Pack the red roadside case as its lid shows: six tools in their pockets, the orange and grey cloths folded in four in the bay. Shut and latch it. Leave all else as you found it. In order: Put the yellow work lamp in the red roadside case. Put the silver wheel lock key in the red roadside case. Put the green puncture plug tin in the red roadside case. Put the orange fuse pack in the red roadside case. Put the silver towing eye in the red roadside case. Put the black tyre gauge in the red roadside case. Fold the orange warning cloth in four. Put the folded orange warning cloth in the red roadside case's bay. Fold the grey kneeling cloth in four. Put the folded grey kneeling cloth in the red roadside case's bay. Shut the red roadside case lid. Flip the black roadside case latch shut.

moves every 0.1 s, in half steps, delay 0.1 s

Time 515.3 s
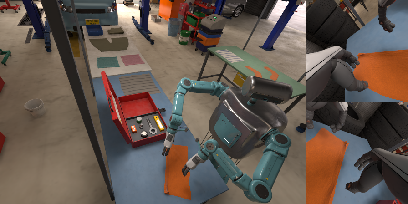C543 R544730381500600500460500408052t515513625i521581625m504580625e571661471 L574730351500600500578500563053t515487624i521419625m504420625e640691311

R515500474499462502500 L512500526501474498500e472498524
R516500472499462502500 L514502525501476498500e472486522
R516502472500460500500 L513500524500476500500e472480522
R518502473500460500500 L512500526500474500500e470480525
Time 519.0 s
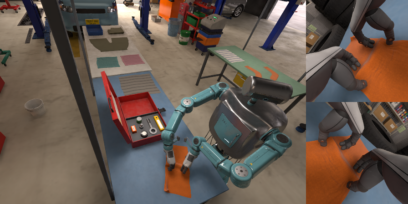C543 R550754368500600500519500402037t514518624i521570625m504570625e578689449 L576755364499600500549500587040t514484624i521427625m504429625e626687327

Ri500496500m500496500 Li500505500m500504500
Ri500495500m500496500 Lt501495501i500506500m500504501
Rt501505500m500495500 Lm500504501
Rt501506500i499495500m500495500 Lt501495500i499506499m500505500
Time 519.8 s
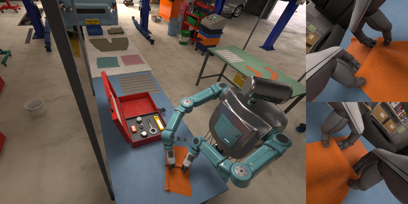C543 R550754368500600500519500402024t515523624i521563626m504560625e578689450 L575754364499600500549500587023t514477625i521438626m504439626e626687327

Rt500506500i500498499m500495500 Lt501493500i500507500m500506500
Rt500506500m500495500 L504516497t501493500i500506500m500506500
Rt500506500m500495500 Lt501493499i500508499m500506499
Rt500506500m500495500 Lt501493499i500507499m500506499
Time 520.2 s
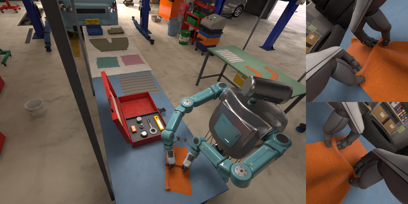C543 R550754368500600500519500402014t515528625i521560625m504554625e578689450 L575754364499600500549501587011t514471625i521444626m504446626e626687327

Rt500501500m500495500 Lt501493500i500507499m500505500
Rm500495500 Lm500505500
Rt501509498i500496499m500498499 Lt501492498i499507498m500502499
Rt502524492i499487495m500494496 Lt503477492i498516493m500508496
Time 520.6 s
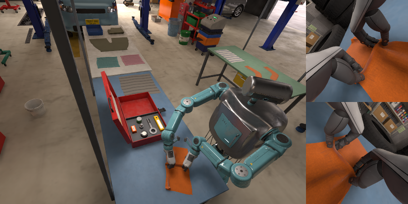C543 R550754368500600500519500402011t515529625i521560625m504550626e578689450 L575754364499600500549501587002t515467625i521450626m504451626e626687327

Rt504537484i499479491m501490493 Lt505464483i497525487m501512493
Rt504536482i499480490m501488493 Lt505462480i497527485m501513492
Lm502512493
R499508502i497484492 L504512497
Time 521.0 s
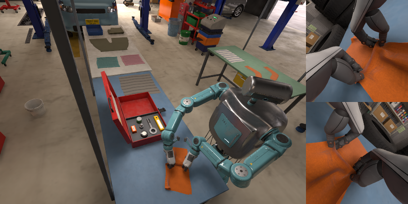C543 R550755368500600500519500402000t517538623i521554623m505550624e578689450 L576755364499600500549500587000t515464624i521451625m504453625e626687327

R496504503i500482491 L504506497m501512493
R495498502m502488494 L504502497i496527485
R495492502t504532483i502481491 L504494497t505462481
R497482501m502488494 L503486499m501512493e499484497
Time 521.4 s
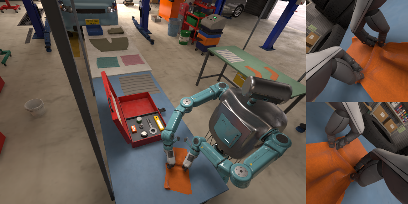C543 R550754368500600500519500402000t518539623i521554623m504548624e578689450 L576754364499600500549500587000t516464624i521450625m505454625e626687326

R497476501t502532483 L502476501
R496470503i497480491m501488494 L502472501m501512493
R496460503t501532483e489470513 L503462499t504462480
R497438501497502501500i497479490e482458522 L503440499496500498500
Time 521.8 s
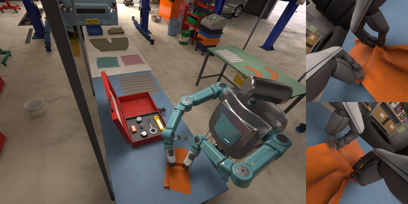C543 R550749368500600500519500402000t519540623i522554624m504546624e577686451 L576749364499600500549501587000t516464624i522450626m504455624e625684326

R497418501495502502500t501533482e481452529 L502418501496500500500e489434499
R497406505493500501500m501489493e483450530 L501408503494500499500e488402505
R496402507493500501500i498478489 L501404503493500501500e491384513
R497402510493500501500 L503404508493500501500e496380522
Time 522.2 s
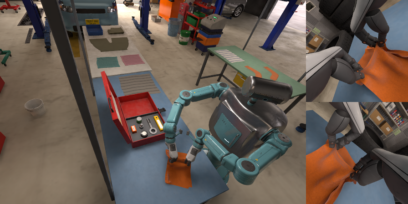C543 R550733368499600496518496402000t519540623i521554624m504546624e574677456 L576732364499600496549504587000t516464624i522450626m504455624e624672326

R497406514493502501500 L503408513493502501500e502384528
R497414525495508502500 L501416516494508499500e506412523
R498424535494518504500 L500428518493518501500e510442512
R499438542494530504500 L499442515495528502500
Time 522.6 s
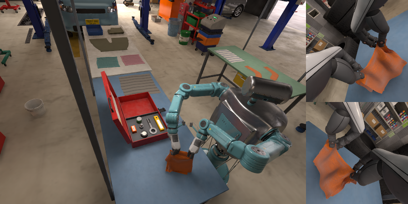C543 R550714372498600492515492401000t519540623i522554624m504546624e571667464 L576714367497600492553508585000t516464624i522450626m504455624e624649331

R502446546496538505500 L496452512494536504500
R505454549496540503500 L496458512495540502500
R506456552494540504500 L496458513496542503500
R508458555494540504500 L493460519496542505500e523474485
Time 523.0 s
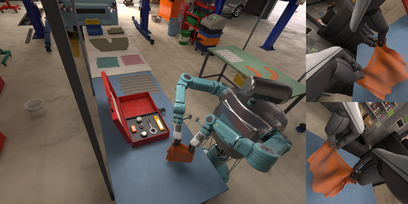C543 R551704381493599489490489401000t519540623i522554624m504545624e571656478 L575704369493599489572513569000t517464624i522450626m504455624e627643329

R509456558496540505500 L491460522496540505500e519484485
R509458558496540503500 L490460524494540504500e515494483
R510460556496542503500 L489460523496540505500e516496481
R511462554496542505500 L489462523496542505500e519488485
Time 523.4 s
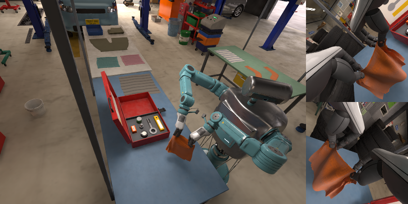C543 R554695392487598489463484408000t519541623i522554624m504545624e575644490 L573696374487598488588517545000t517463624i522450626m504456624e631639326

R513458555496542505500 L488460525496542505500e519488485
R513460555496542505500 L487458527496540505500
R515462552496540505500 L485460526496540505500
R515464547496538503500 L484462523496538505500
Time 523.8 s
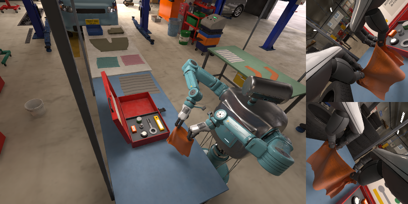C543 R557687402481598489439480423000t519541623i522554625m504545624e580638499 L570687380481598490596521518000t517463624i522450626m504456624e634636323

R512470539496532503500 L486468520496530505500
R505484522m501489494 L493482510496516503500
R499496511
L497500496
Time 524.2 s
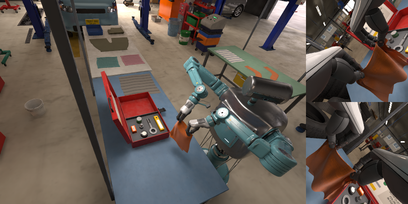C543 R559682408477597491427477435000t519541623i522554625m504545624e583634502 L568682384477597491597523501000t517463624i522450626m504456624e636636322

hold
Rt501533482
hold
hold
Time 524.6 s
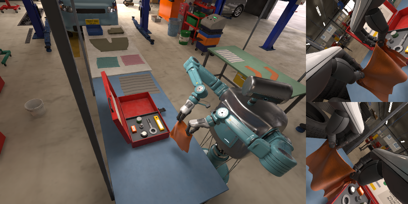C543 R559682408477597491427477435000t519541623i522554625m505546625e583634502 L568682384477597491597523500000t517463624i522450626m504456624e636636322

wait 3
Ri497477488
hold
hold
B501498500
B501493500
R498500504 B502485500
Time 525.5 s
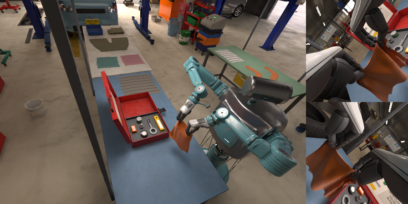C543 R558682409477597491427477435000t519541623i522555625m505546625e583634502 L568682384477597491597523500000t517463624i522450626m504456624e635636322

L498500499500500500500 B503475500
R497500505500502500500 B504467500
L496500500 B505460500
B506453500
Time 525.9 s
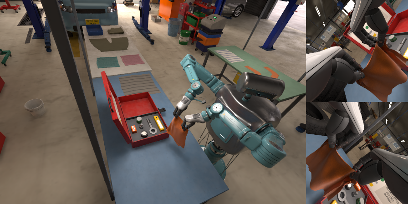C543 R553682419477597491427477436000t519541623i522555625m505546625e578634511 L563682395477597491597523500000t517463624i522450626m504456624e631636331

B507446500
B508441500
R497500505 B508438500
B508435500
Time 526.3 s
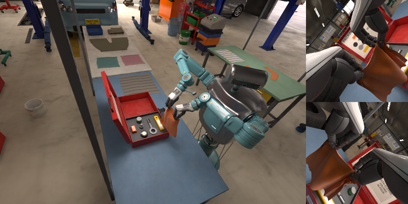C543 R541682441477597491427477436000t519541623i522555625m505546625e567634531 L551682416477597491597523500000t517463624i522450626m504456624e620636351

B508432500
B509431500
B509431499
B509432499
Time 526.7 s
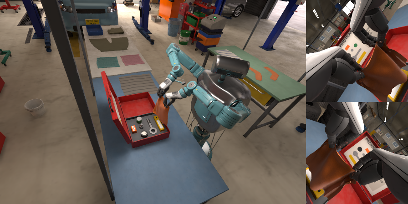C543 R527682467477597491427477436000t519541623i522555625m505546625e553634557 L537682443477597491597523500000t517463624i522450626m504456624e606636378

B508434500
B508438500
B507442500
B507447500
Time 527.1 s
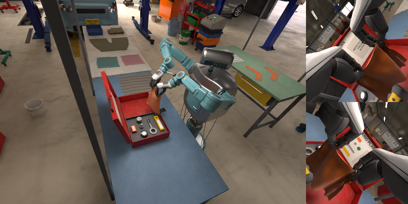C543 R514682493477597491427477436000t519541623i522555625m505546625e540634583 L523682469477597491597523500000t517463624i522450626m504456624e592636404

B506454500
B505461500
B504468500
B503476500
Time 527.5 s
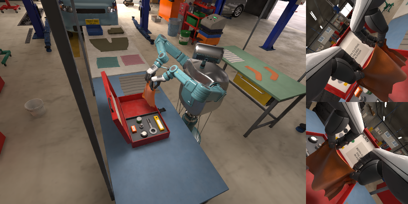C543 R505682510478597491427477436000t519541623i522555625m505546625e530634602 L514682486477597491597523500000t517463624i522450626m504456624e583636422

B502484500
hold
hold
hold
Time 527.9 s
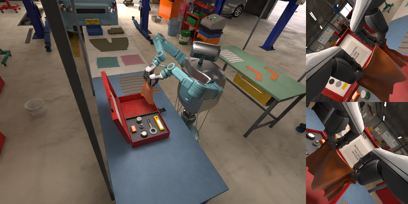C543 R502682515478597491427477436000t519541623i522555625m505546625e526634609 L511682491477597491597523500000t517463624i522450626m504456624e579636429

hold
hold
hold
hold
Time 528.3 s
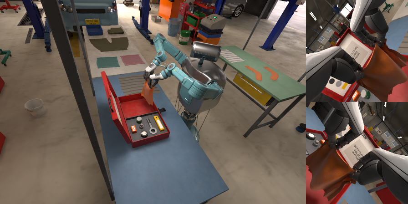C543 R502682515477597491427477436000t519541623i522555625m505546625e527634608 L512682491477597491597523500000t517463624i522450626m504456624e579636429

R500500500 L500500500
hold
hold
R501532503501500498500 L498532499501502498500
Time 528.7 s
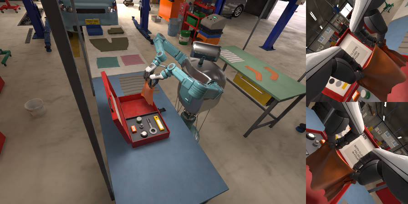C543 R502682515477597491427477436000t519541623i522554625m505546625e527634608 L512682491477597491597523500000t517463624i522450626m504456624e579636429

R502566505502502496500 L500566500502502496500
R505584507503502495500 L503584504503502495500e482540496
R510580507503502495500e483532494 L509582504503502495500e483534498
R520574510503502495500e485528495 L519574507503502495500
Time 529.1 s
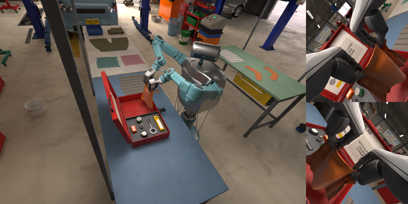C543 R503695516480598493426480436000t519541623i522554625m505546625e524639608 L512695492480598493598520500000t517463624i522450626m504456624e577641428

R525570512502500496500e487530494 L524570510
R514570507500500496500e487532496 L513570504500500496500
R494566499501500494500 L495568497501500494500
R470556489 L470556488
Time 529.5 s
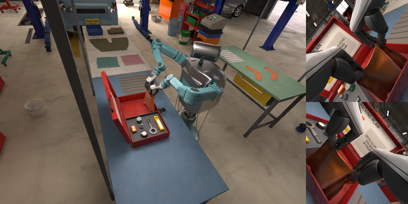C543 R507709517483598493425483436000t519541623i522554625m505545625e521645606 L516709493483598494599517499000t517463624i522450626m504456624e574648428

R452546483 L452548479
R442540478501500498500 L443540476501500498500
R440542477 L441542475e491524505
R437546478 L439546474
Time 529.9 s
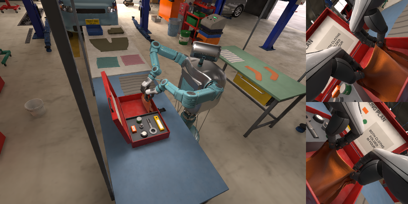C543 R497719513485599494425485436000t519541623i522554625m505545625e518652603 L506719489486599494599514499000t517463624i522450626m504456624e571655429

R435552477 L435550473
R435556477e489530463 L435556473
R436558475 L435558473
R436556475 L436558471
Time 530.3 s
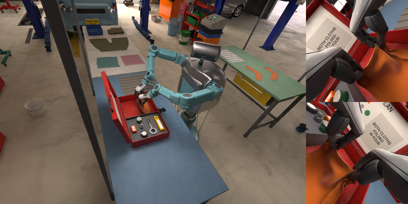C543 R484730509486599494425485436000t519541623i522554625m505545625e516658596 L493730485486599495599514499000t517463624i522450626m504456624e568662431

R435556477 L438556472e483538525
R437554478 L440554473e483536530
R441552480 L443550476e484538532
R451544482 L451546478e487536531
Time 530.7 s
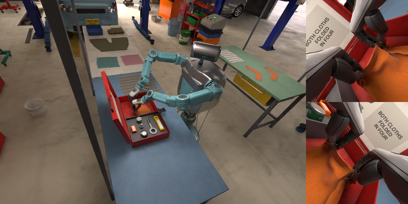C543 R472741504486599494425485436000t519541623i522554625m505545625e514665588 L481741480486599495599514499000t517463624i522450626m504456624e565670437

R458538486 L458538481
R462532486 L464532482
R468528489 L469530485
R478518494 L480520490
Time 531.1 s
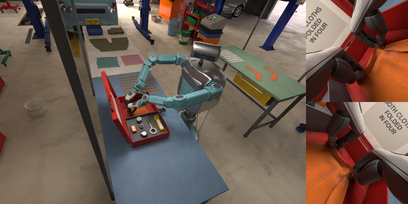C543 R463749501486599494425485436000t519541623i522554625m505545625e514671580 L472749477486599495599514499000t517463624i522450626m504456624e562677443

L492508494
R497506501
hold
hold
hold
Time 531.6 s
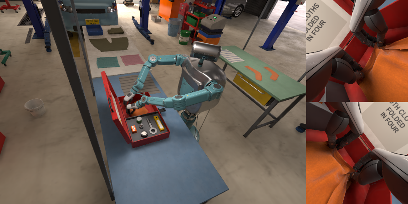C543 R461750500485599494425485436000t519541623i522555625m505545624e514673578 L471750476485599495599515499000t517463624i522450626m504456624e561679446

Rt500528486i497481491m500493495 Lt503467484i496523488m501506496
R501502503t498507496i498498497m499510500 Lt500488495i499500499m500489501
R501500503t496481502i499518501m499525502 L501500498t498514500i500479500m500475502
R501498503t495471502i499523501m499529502 L501496498t498525501i500472500m500463503
R502494501t496467502i499526501m500525500 L502492501t498531501i499472498m501471500
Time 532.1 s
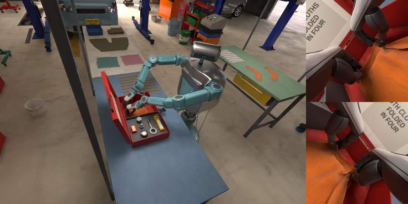C543 R462750501485599494425485436010t518536623i521563625m504560625e514673578 L471750476485599494599515500009t516465623i522440626m504440625e561679446

R503490499t498482500i500513500m500516499 L503490504t499517500i499484499m500485499
R502486501t500495500 L503486504i499495500m500497499
R502480501t500501500m500503500 L502480501t500499500
R502470501i500499500 L502472501i500501500
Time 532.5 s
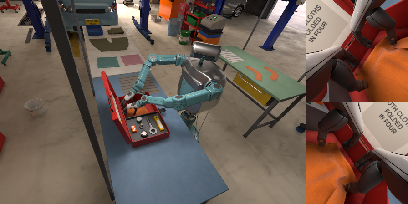C543 R462748501485599494425485436054t515512625i521581625m504580625e514672579 L471748476485599494599515499054t515488624i521419625m504419625e562678445

R506462501e499468506 L505462503
R514450507 L516446503
R523438516501502498500 L531434504e514444467
R532434536502508496500 L555432498502492496500
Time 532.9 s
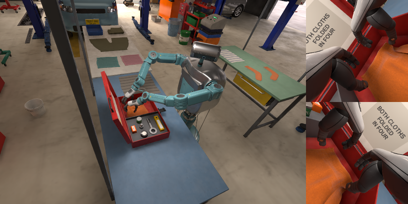C543 R464739502485599494425485436052t515513624i521580625m504580625e514666581 L473739477485599495599515499052t515486624i521420625m504420626e563673441

R536436553503512495500 L574438485504484493500
R536450576502518492500 L587450472507476490500
R535466591503522490500e515464579 L596460463508472488500
R536484600503524490500e518474580 L599466462507472486500
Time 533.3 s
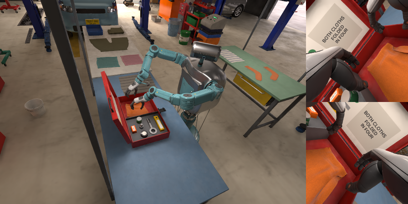C543 R472727514489599496418488444052t515513624i521580625m504580625e515657594 L489727473490599496599510512052t515486624i521420625m504420626e569662430

R536498600504524488500 L595468462507474486500
R534514599502526487500 L580474468505478489500e544470461
R533520592502526487500 L561478476504484491500
R526522578503522490500 L534488485501490494500
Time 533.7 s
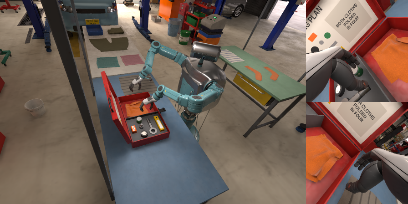C543 R480727534496600498409495460052t515513624i521580625m504580625e520654610 L507720465497600499596503529052t515486624i521420625m504420626e579655420

R520520559504516493500
R511514532
L500500500501500498500
hold
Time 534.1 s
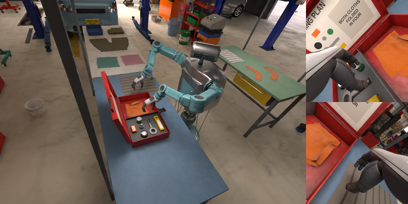C543 R483730545500600500405500468052t515513624i521580625m504580625e523656619 L510719464500600499595500532052t515486624i521420625m504420626e581653418

L500500500
hold
B499498500
R500500500 B498491500
